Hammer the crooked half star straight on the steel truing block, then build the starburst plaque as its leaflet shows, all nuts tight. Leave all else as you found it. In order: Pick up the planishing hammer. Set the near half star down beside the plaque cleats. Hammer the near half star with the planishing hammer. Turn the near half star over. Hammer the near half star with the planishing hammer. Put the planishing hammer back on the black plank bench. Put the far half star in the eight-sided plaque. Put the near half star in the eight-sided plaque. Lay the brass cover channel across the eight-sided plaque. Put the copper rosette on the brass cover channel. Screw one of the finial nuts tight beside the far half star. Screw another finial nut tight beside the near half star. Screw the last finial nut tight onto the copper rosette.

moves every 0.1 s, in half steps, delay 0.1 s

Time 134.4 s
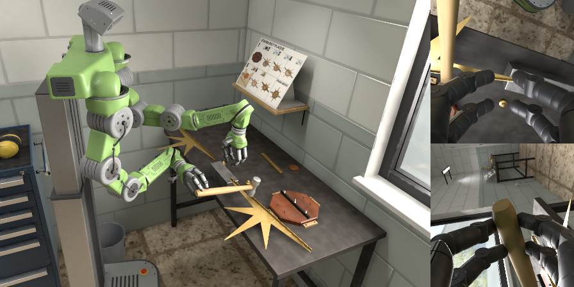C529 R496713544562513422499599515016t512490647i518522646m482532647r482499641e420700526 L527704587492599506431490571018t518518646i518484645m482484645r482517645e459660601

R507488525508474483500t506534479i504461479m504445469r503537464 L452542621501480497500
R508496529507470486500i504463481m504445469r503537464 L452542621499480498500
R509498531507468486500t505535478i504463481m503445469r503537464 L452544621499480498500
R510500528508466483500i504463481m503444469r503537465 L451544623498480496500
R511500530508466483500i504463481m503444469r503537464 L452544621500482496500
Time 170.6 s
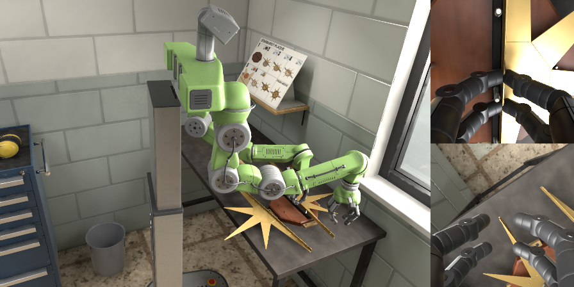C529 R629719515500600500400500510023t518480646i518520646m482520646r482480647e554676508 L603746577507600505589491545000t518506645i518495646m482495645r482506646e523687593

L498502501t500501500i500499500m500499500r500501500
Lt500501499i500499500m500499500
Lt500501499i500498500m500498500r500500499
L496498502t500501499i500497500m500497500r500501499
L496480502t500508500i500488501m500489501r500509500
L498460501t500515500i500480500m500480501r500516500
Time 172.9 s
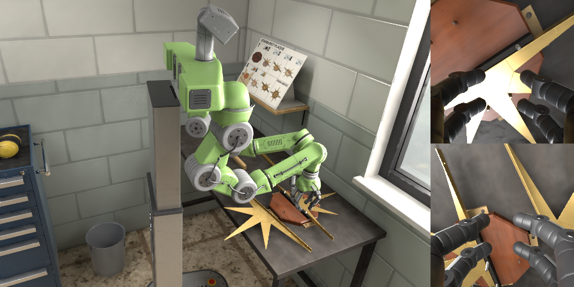C529 R597724541501600506403503475023t518480646i518520646m482520646r482480647e528683509 L602735588503600504507496600036t518526646i518474646m482474646r482526646e525687596

R393524559514460498500 L496502517496414500500
R392532553512456497500 L497502519497414499500
R400534545507458495500 L498502520497414499500
R436522528505472496500 L499506533497414499500
R474508511 L498510551496414502500
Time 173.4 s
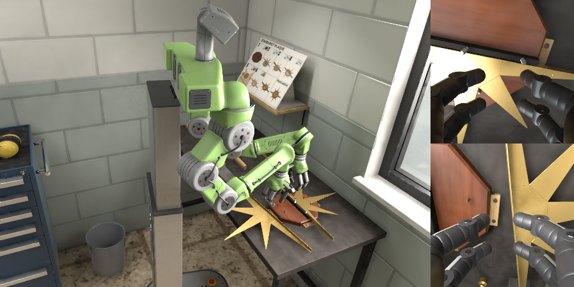C529 R573730554500599516417509445023t518480646i518520646m482520646r482480647e511689500 L601736592502600502440499580036t518526646i518474646m482474646r482526646e526690598

L500512581498418501500
R501500502501500502500 L500514607500420500500
R498500501 L499518624500422500500
L499520635499422498500
L499520640500422500500
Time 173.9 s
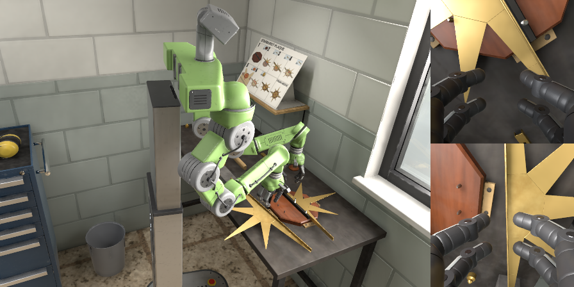C529 R567732557500598518422511439023t518480646i518520646m482520646r482480647e509690499 L602739615500600501401500510036t518526646i518474646m482474646r482526646e527693605

L497518630502428499500
L499510583502454499500
L498504531
hold
hold
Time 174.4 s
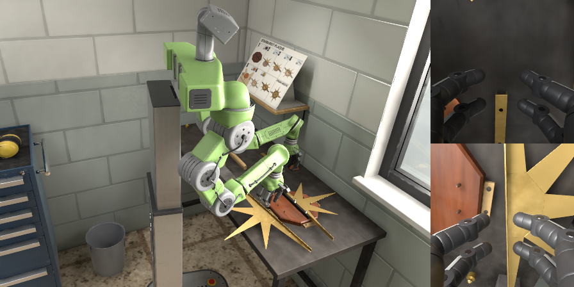C529 R567732557500598518422511439023t518480646i518520646m482520646r482480647e509690499 L602744640499600499408499462036t518526646i518474646m482474646r482526646e530693615

hold
hold
L499500498
hold
L499498498
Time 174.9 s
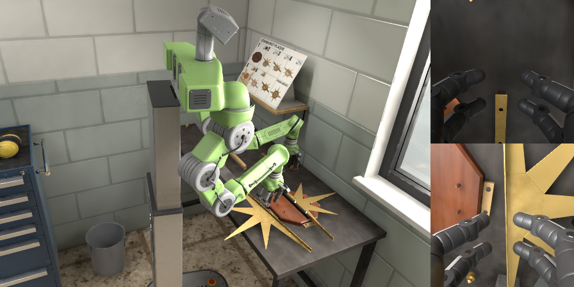C529 R567732557500598518422511439023t518480646i518520646m482520646r482480647e509690499 L602744640500600500407500463036t518526646i518474646m482474646r482526646e530693614

hold
L499498498
hold
R499514498
R498544494502498499500
R497558493504498498500
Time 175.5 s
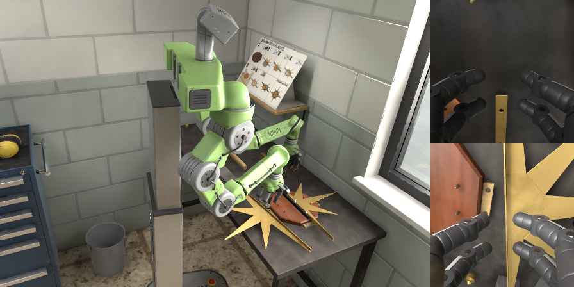C529 R567733557500598518422511439023t518480646i518520646m482520646r482480647e509690499 L602744640500600500407500463036t518526646i518474646m482474646r482526646e530693614

R497550497
R498536501
R497532503
R500524504
hold
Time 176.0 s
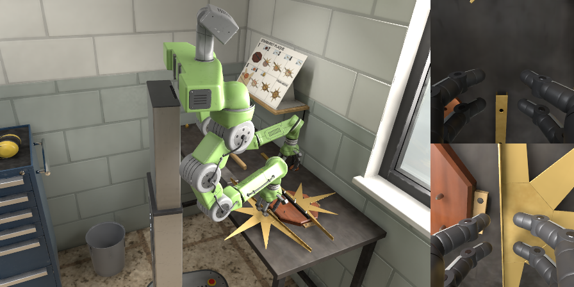C529 R567746557500598519423512438023t518480646i518520646m482520646r482480647e507694497 L602743640500600500407500463036t518526646i518474646m482474646r482526646e530693614

hold
R497502499
hold
Rt500504501i500496501m500496501r500505500
R497500499t500504500
Rt500505500m500495500r500505500
Rt500505500i500495500m500494500r500505500
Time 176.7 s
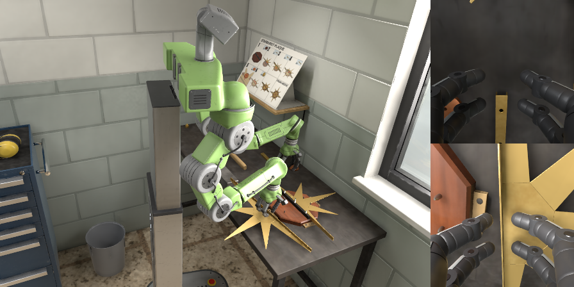C529 R567746557500598519422512438018t518484647i518517647m482517647r482484647e507694497 L602743640500600500407500463036t518526646i518474646m482474646r482526646e530693614

Rt500505500i500494500m500494500r500505500
Rt500505500m500495500r500505500
Rt500505500i500495500m500494500r500505500
Rt500505500i500495500m500494500r500505500
Rt500505500i500495500m500494500r500505500
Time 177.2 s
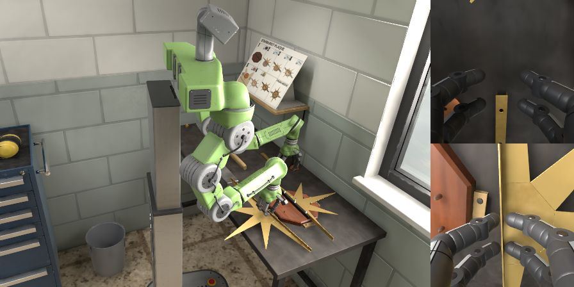C529 R567746557500598519422512438003t518491647i518511647m482509647r482491647e507694497 L602743640500600500407500463036t518526646i518474646m482474646r482526646e530693614

Rt501500500i500495500r500504500
Rt500507496i500492496m500490495r500510495
Rt500520488i500474484m500472482r500528482
Rt500531479i500461469m500459467r500542466
Rt500533476i500458465m500456462r500544462
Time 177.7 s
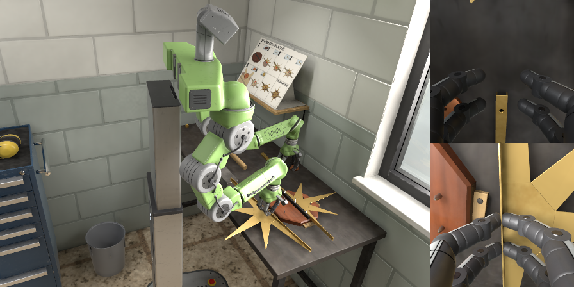C529 R567746557500598519423512438000t518494646i518506645m482506646r482494646e507694497 L602744640500600500407500463036t518526646i518474646m482474646r482526646e530693614

R497492499t500532477m500456463
R497482499r500543463
R500470500496502502500
R500460500489504509500
R501450502481508517500
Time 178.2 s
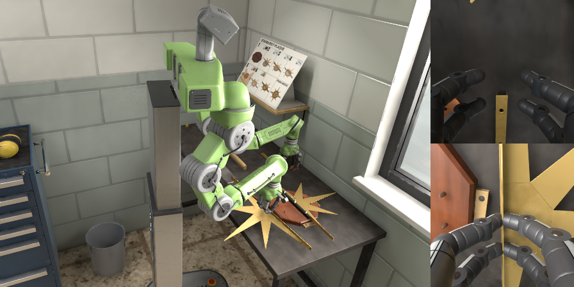C529 R567743557500598518422511438000t518495645i518506645m482505646r482495645e508693498 L602743640500600500407500463036t518526646i518474646m482474646r482526646e530693614

R502444504474510520500
R511448511474512520500
R528460521480512515500
R548476530486510508500
R564490538490508502500
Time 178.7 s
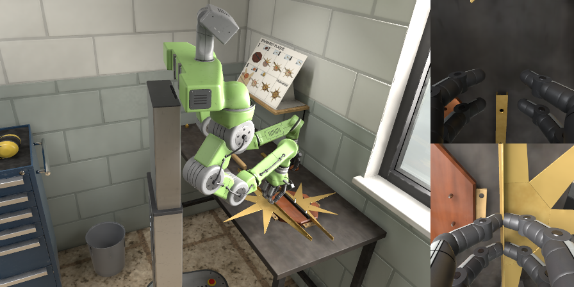C529 R571732559486599499417488446000t518496645i518506645m482506646r482495645e521685509 L602744640500600500407500463036t518526646i518474646m482474646r482526646e530693614

R573500543493508499500
R576502546495508498500
R575502544495510498500e569476555 Le497492499
R575502542495510498500
R562510534497508497500
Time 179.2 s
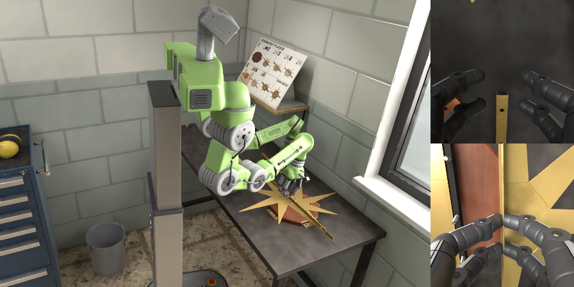C529 R590732571485599493413483454000t518496645i518506645m482506646r482495645e539681524 L602744640500600500407500463036t518526646i518474646m482474646r482526646e530693614

R548522525t500530479i500458465m500456462r500543465
R530524513
R512512503
hold
R497498497
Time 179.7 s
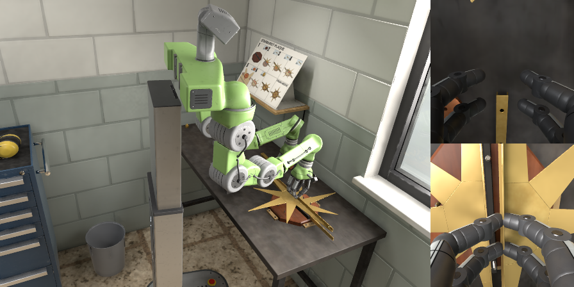C529 R600737576486599493412484456000t518496645i518506645m482506646r482495645e549680531 L602744640500600500407500463036t518526646i518474646m482474646r482526646e530693614

R497498499
R498504501501500497500
R498514501502498495500
R498522501502498495500
R497522499503500497500
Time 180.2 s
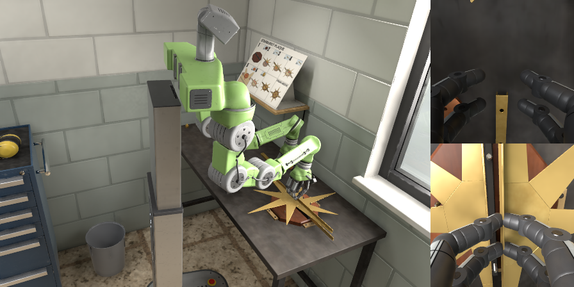C529 R600739576489599494411487455000t518496645i518506645m482506646r482495645e548682531 L602744640500600500407500463036t518526646i518474646m482474646r482526646e530693614

R497520499503500497500
R497520499
R497514499
R499506498
hold
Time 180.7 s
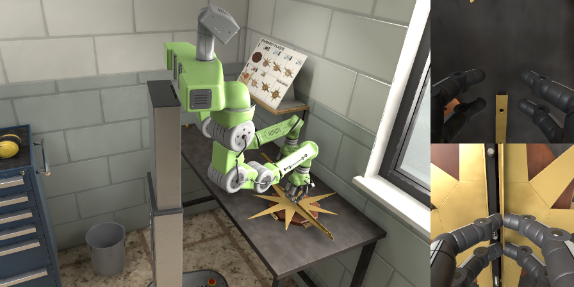C529 R600745576491599495411489455000t518496645i518506645m482506646r482495645e546685530 L602744640500600500407500463036t518526646i518474646m482474646r482526646e530693614

hold
hold
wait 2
R497500499499500503500
R497504499
R497506499499500503500
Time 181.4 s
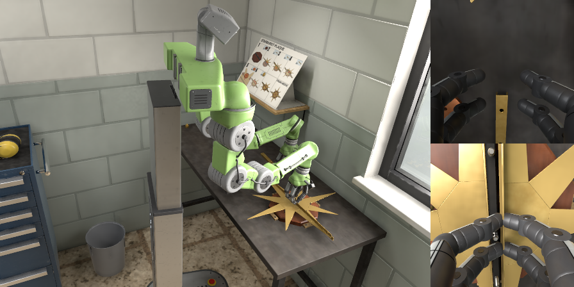C529 R600745576490599495411489455000t518496645i518506645m482506646r482495645e546685530 L602744640500600500407500463036t518526646i518474646m482474646r482526646e530693614

R499506498
R499504498
R497508499t500529480i500457464m500455461
R499496498
hold
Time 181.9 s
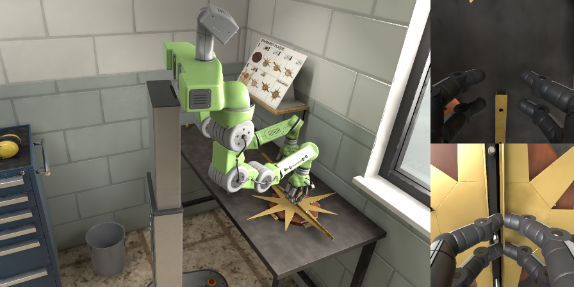C529 R600746576490599494411488455000t519496644i518506645m482506646r482495645e547685530 L602743640500600500407500463036t518526646i518474646m482474646r482526646e530693614

R499498498
hold
hold
hold
R497500497t500519490i500471481m500469480r500529482
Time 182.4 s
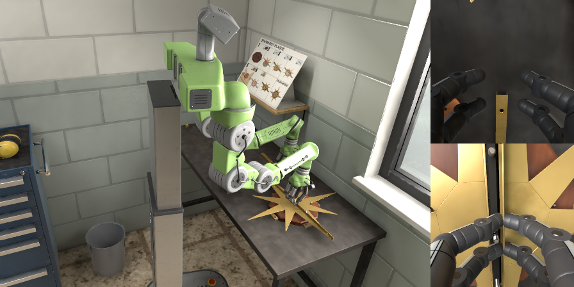C529 R600746576490599494411488455000t518496645i518506645m482506646r482495645e547685530 L602744640500600500407500463036t518526646i518474646m482474646r482526646e530693614

Rt500503499i500494498m500494498r500506498
Rt500499500i500501500m500501500r500499500
Rt500499500
Rt500498499i500501499m500501499r500499499
Rt500498499i500501499m500501499r500498499
Rt500491501i500507500m500508500r500491501
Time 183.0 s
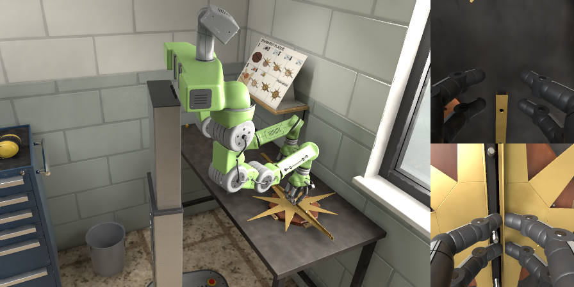C529 R600746576489599494411488455000t518494645i518509646m482509647r482493646e547685530 L602744640500600500407500463036t518526646i518474646m482474646r482526646e530693614

R497500499t500482502i500513501m500514500r500482501
Rt500476502i500515501m500515500r500476501
Rt500479501r500477500
Rt500480502i500506500r500482501
Rt500499501r500496501
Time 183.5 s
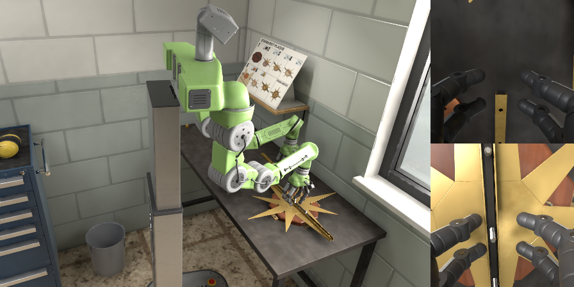C529 R599746576489599494411488455036t519472646i518523647m482523646r482474645e547685530 L602743640500600500407500463036t518526646i518474646m482474646r482526646e530693614

Rt500506501r500505501
Rt500508500r500507501
Rr500505500
Rt500502500r500503500
hold
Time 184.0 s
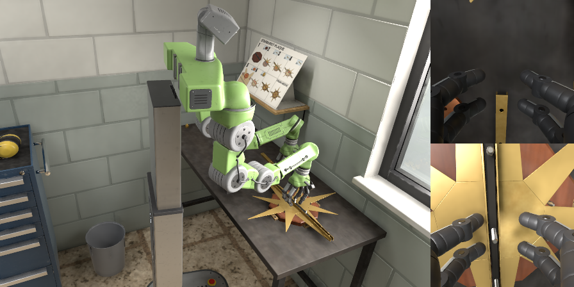C529 R599746576489599494411488455036t519474646i518526647m482525646r482473646e547685530 L602744640500600500407500463036t518526646i518474646m482474646r482526646e530693614

hold
hold
R497496499
R497486497
R497466497
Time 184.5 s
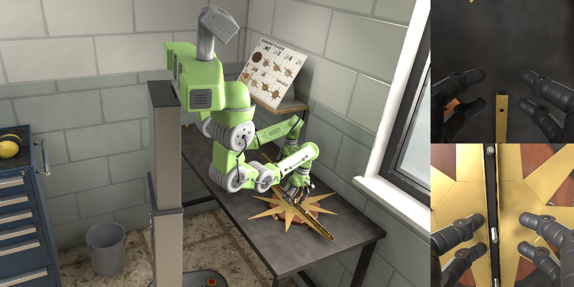C529 R599746576489599494411488455036t519474647i518526647m482525646r482474646e547685530 L602744640500600500407500463036t518526646i518474646m482474646r482526646e530693614

R499448498
R500442500
R499452498
R497472497
hold
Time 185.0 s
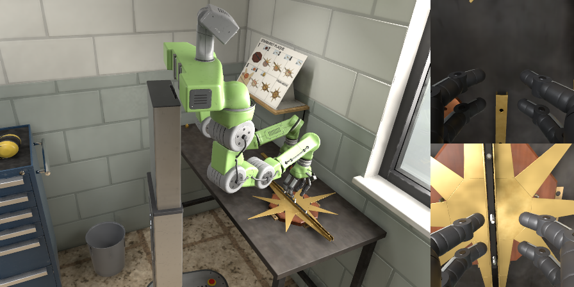C529 R599734576489599495411488455036t519474647i518526647m482525646r482474646e547681530 L602744640500600500407500463036t518526646i518474646m482474646r482526646e530693614

hold
hold
R518486460t500495500i500505500m500505500r500495500 L494506507
R536474422500502500500t500490500i500510500m500511500r500490500 L491514515
R539476398501508497500t500490500i500510500m500511500r500490500 L488518518
R533486394500516496500 L490518517
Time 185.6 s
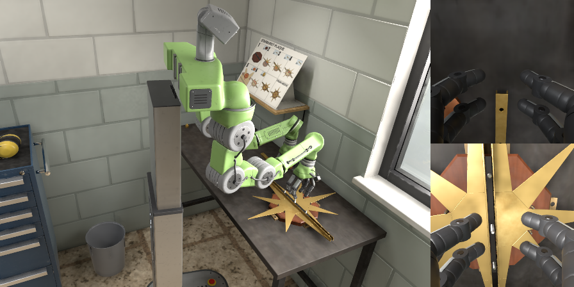C529 R603731569489599495411488456045t519469647i518530647m482530646r482470646e547679527 L601745642500600500407500463036t518526646i518474646m482474646r482526646e530693615

R525496391500522496500 L491518519
R523504390500528496500 L489518520
R521508391500530496500 L489520520
R521508391498530494500 L489518520
R522508388498530494500 L489516520
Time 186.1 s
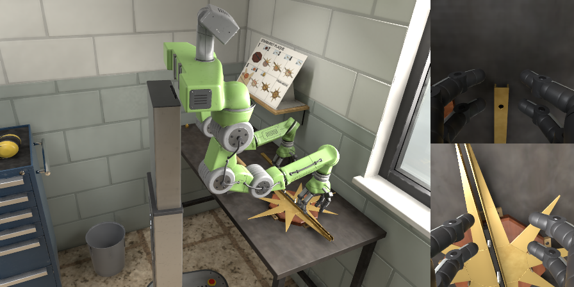C529 R610731541492600498404492475057t519463647i518537647m482537646r482463646e544681515 L599751647499600500407500463036t518526646i518474646m482474646r482526646e528695616

R520508389499530494500 L490514517
R520508389499530494500 L491510515
R520508389499530494500 L493508514
R523506390499530494500 L493506514
R520506400499528494500 L493506514
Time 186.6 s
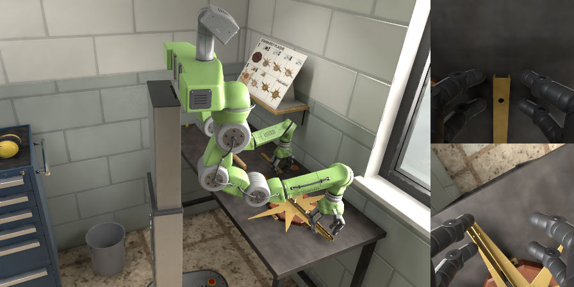C529 R616733512497600500400497502057t519463647i518537647m482537646r482463646e542684507 L597754652500600500407500463036t518526646i518474646m482474646r482526646e528695618

R512504436498518496500 L491506515
R502500475 L493504514
L495502509
hold
hold
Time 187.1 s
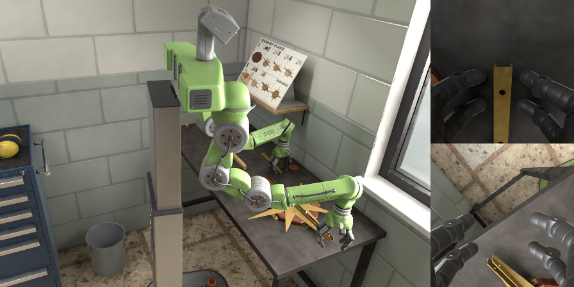C529 R619734498500600501401499515057t519463647i518537647m482537646r482463646e544685503 L596755655500600500407500463036t518526646i518474646m482474646r482526646e527695619

hold
Li500500501
hold
R499500503
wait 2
R498498501
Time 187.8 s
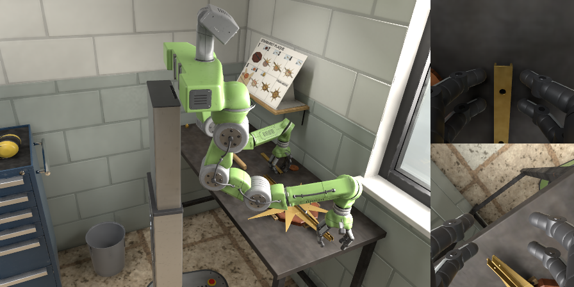C529 R620734499500600500401500515057t519463647i518537647m482537646r482463646e544685503 L596755655500600500407500463036t518526646i518475647m482474646r482526646e527695619

Li500499500
hold
Lt500495500i500505500m500505500r500495500
L497500499t500490500i500511500m500510500r500489500
Lt500489500i500512500m500511500r500488500
Lt500498499i500504499m500503499r500496499
Lt500493497i500511496m500511496r500489496
Lt500488495i500519492m500518492r500482492
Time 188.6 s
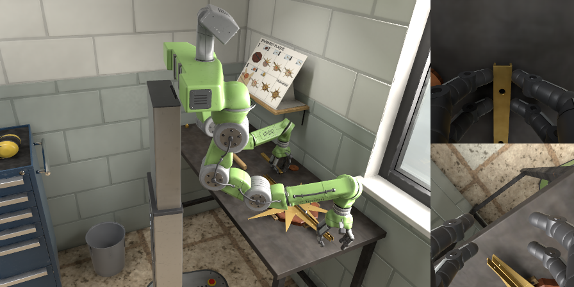C529 R620734499500600500401500515057t519463647i518537647m482537646r482463646e544685503 L596755655500600500407500463018t518516646i518483647m482483646r482517647e527695619

Lt500485494i500522490m500522491r500478490
Lt500486495i500521491
Li500520491m500520492r500479491
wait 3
L499496498
L500490496
L503484488
L507480475
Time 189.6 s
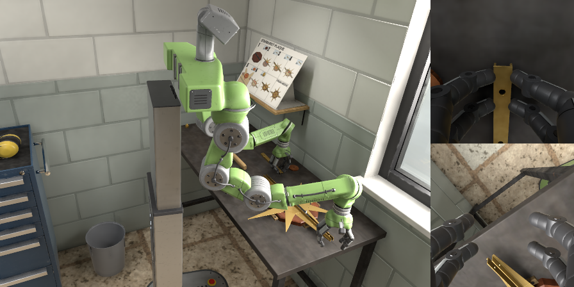C529 R620734499500600500401500515057t519463647i518537647m482537646r482463646e544685503 L596755655500600500407500463014t518515646i518485645m482485645r482515646e527695619

L511480465
L514478461
L517474458
L517468458
L515462459
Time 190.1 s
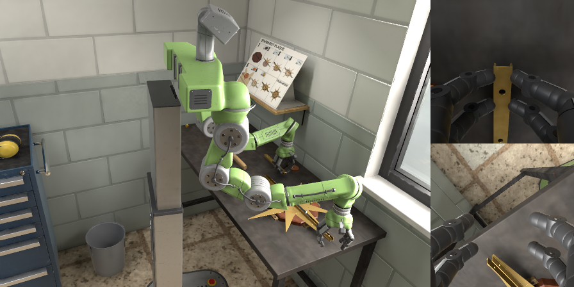C529 R620734499500600500401500515057t519463647i518537647m482537646r482463646e544685503 L599750646500600500407500463014t518515646i518485645m482485646r482515646e528695616

L513456460
L510466467
L504480483
hold
L498498501
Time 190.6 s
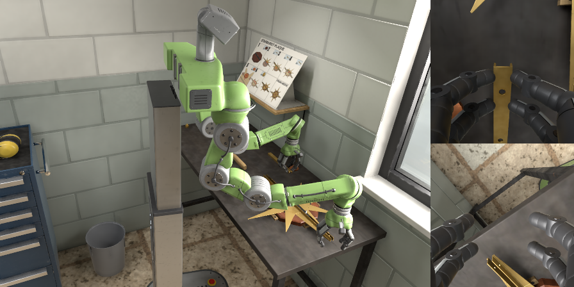C529 R620734499500600500401500515057t519463647i518537647m482537646r482463646e544685503 L603742637500600500407500463014t518515646i518485645m482485646r482515646e530693613

hold
L496496495502512499500
L491492484502536499500
L489490474504554498500t500486494i500520492m500521490
L486490471504560498500
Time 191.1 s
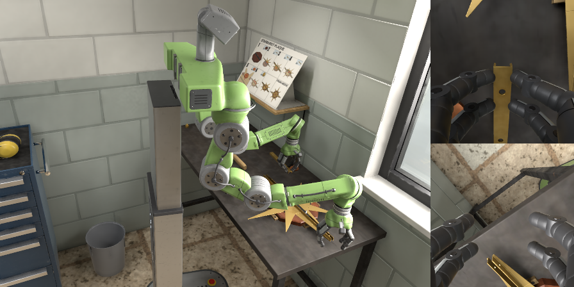C529 R620734499500600500401500515057t519463647i518537647m482537646r482463646e544685503 L602741636500600501404500473014t518515646i518485645m482485646r482515646e529693613

L486490471504560498500
L486490473502560499500
L489490474502560499500
L489490474504560498500
L488492472504560498500
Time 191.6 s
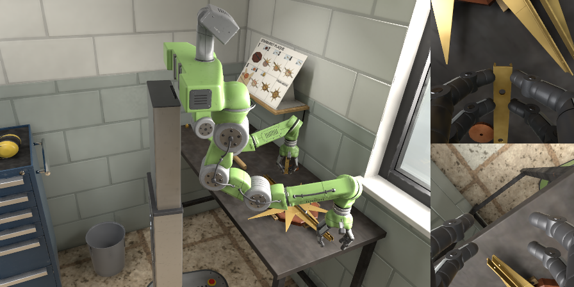C529 R620734499500600500401500515057t519463647i518537647m482537646r482463646e544685503 L599739629503600502404502527014t518515645i518485646m482485646r482515646e524693609

L486492473502560499500
L488490472501560497500
L489490474501560497500
L491492473502560499500
L491492473502560499500
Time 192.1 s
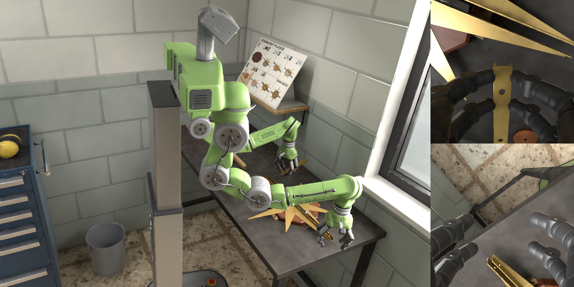C529 R620734499500600500401500515057t519463647i518537647m482537646r482463646e544685503 L597737622506600501432503574014t518515645i518485646m482485646r482515646e520693606

L491492473502560499500
L489492474501560497500
L488492472501560497500
L489490474501558497500
L489490474502560499500
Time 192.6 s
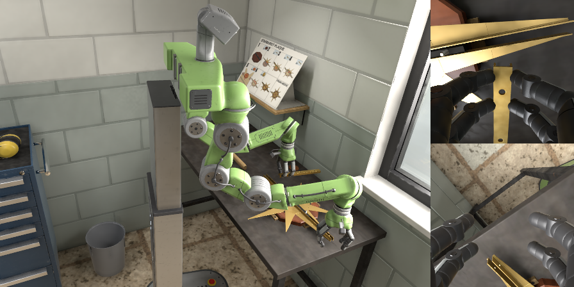C529 R620734499500600500401500515057t519463647i518537647m482537646r482463646e544685503 L595736616507600499475502597014t518515645i518485646m482485646r482515646e516692604

L491492473502560499500
L491492473502560499500
L492492475501560497500
L491490473499560498500
L489490474500560500500
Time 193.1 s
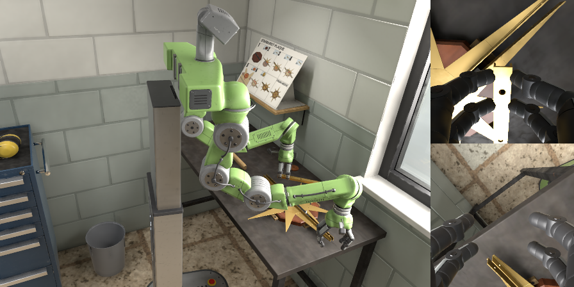C529 R620734499500600500401500515057t519463647i518537647m482537646r482463646e544685503 L593734608506600497535500594014t518515645i518485646m482485646r482515646e514690603

L490494472502560499500
L490500465501560497500
L487510455500560500500
L486520443500560500500
L487522449500546500500
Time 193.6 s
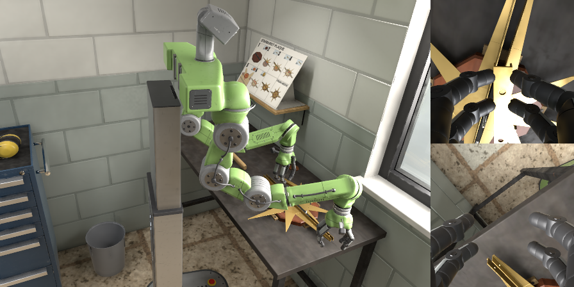C529 R620734499500600500401500515057t519463647i518537647m482537646r482463646e544685503 L590734599504600495579500562014t518515645i518485646m482485646r482515646e512688601

L491512473500522500500
L495502493
hold
hold
hold
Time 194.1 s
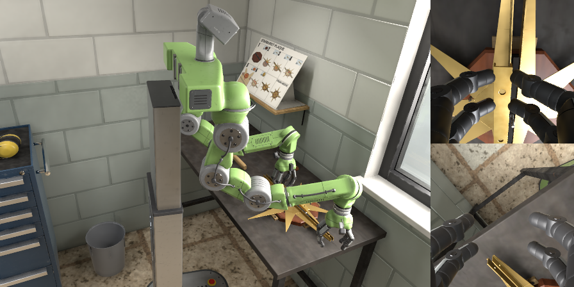C529 R620734499500600500401500515057t519463647i518537647m482537646r482463646e544685503 L589737592503600495590500544014t518515645i518485646m482485646r482515646e511689600

hold
L499496503
hold
hold
hold
L503500503
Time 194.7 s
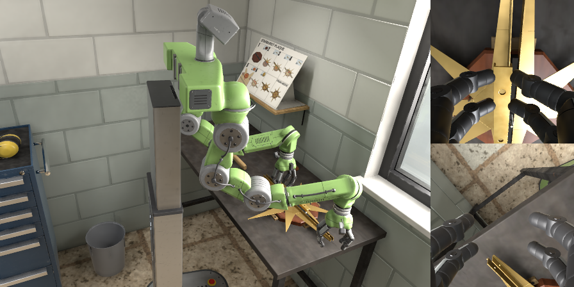C529 R620734499500600500401500515057t519463647i518537647m482537646r482463646e544685503 L589737593503600495590500544014t518515645i518485646m482485646r482515646e511689600

L511504506499500498500
L517506508
L517506508
L509506507499500498500
L503510503
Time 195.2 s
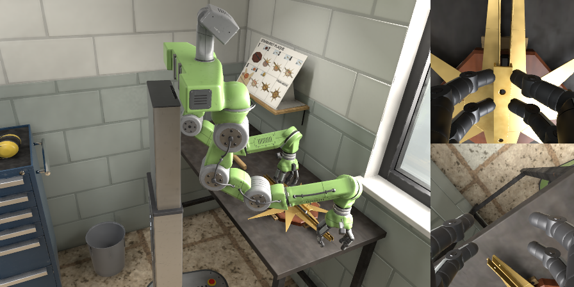C529 R620734499500600500401500515057t519463647i518537647m482537646r482463646e544685503 L592739594503600495590500544014t518515645i518485646m482485646r482515646e514689600

L498514501
L498514501
hold
hold
Le496490500
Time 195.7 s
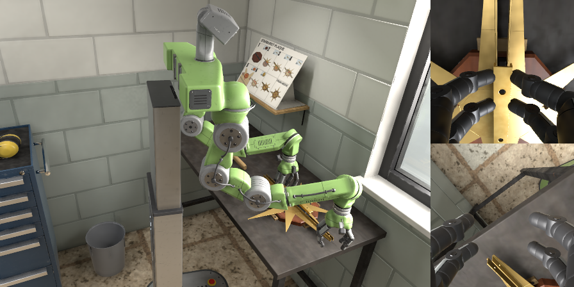C529 R620734499500600500401500515057t519463647i518537647m482537646r482463646e544685503 L593742594503600495590499544014t518515645i518485646m482485646r482515646e514690600

hold
L496498500
hold
L498502501
L498506501
